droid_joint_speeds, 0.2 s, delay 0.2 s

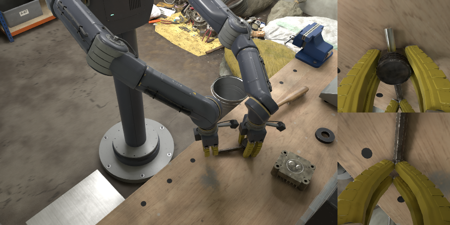R joints 93 2 -127 58 -79 61 -36, 723 17 888, 6 15 -99, 91 -41 0, 0. L joints 75 10 -77 40 -140 103 63, 781 146 888, 0 0 -100, 91 -41 0, 39. Camera 1182 -435 1824, -57 34 -75, 51 86 0

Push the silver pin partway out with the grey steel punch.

[0.05, 0.26, 0.17, 0.35, -0.01, -0.37, 0.17, 0.68, 0.00, 0.00, 0.00, 0.00, 0.00, 0.00, 0.00, 0.73]
